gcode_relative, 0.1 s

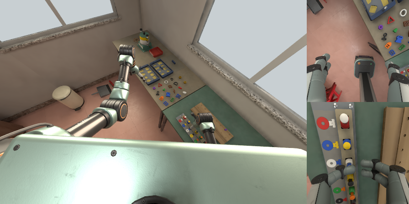R 350 -318 43, 10 -14 -99, 57 -81 17, 10, tips 0 -13 129, 12 14 130, -12 14 130. L 598 167 261, 0 0 -100, 0 -100 0, 126, tips 0 75 145, 12 -74 147, -12 -74 147. Base. Camera 115 5 853, 47 2 -88, 5 -100 0

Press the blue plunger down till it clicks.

T1 G91 G1 X0.5 Y-1.0 Z2.2 A0.0 B0.0 C0.0 S23.7
